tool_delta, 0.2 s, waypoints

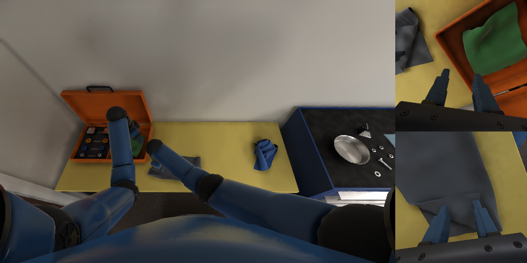R -185 857 323, 0 100 0, -39 0 -92, 42. L -318 754 438, 7 99 8, -77 0 64, 42. Base. Head 0 57. Camera 887, 0 84 54, 100 0 0

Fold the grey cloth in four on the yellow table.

R500500513 L500500501500500501500 B500500500
